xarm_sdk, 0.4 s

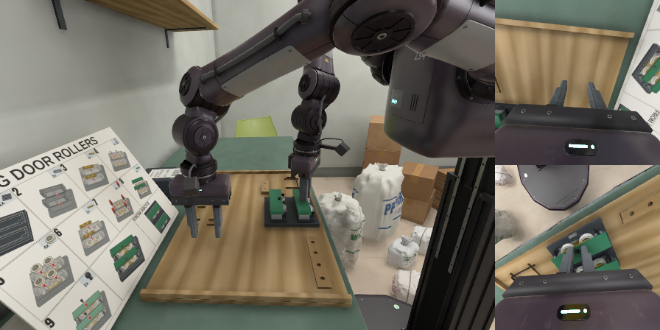R 355 0 888, 0 0 -100, 41 91 0, 14. L 586 185 904, 0 0 -100, 100 0 0, 40. Base. Camera 459 624 1221, 7 -93 -36, -100 -7 -4
right.set_servo_cartesian([354.8, 0.3, 887.8, -179.8, -0.1, 155.7])
right.set_gripper_position(111)
left.set_servo_cartesian([585.7, 185.3, 903.7, -179.9, -0.3, 90.3])
left.set_gripper_position(305)
base.move(0.0, 0.0, 0.0)

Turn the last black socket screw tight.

right.set_servo_cartesian([353.8, 1.3, 888.2, -180.0, -0.2, 171.9])
right.set_gripper_position(3)
left.set_servo_cartesian([585.3, 185.6, 903.7, -179.9, -0.3, 90.3])
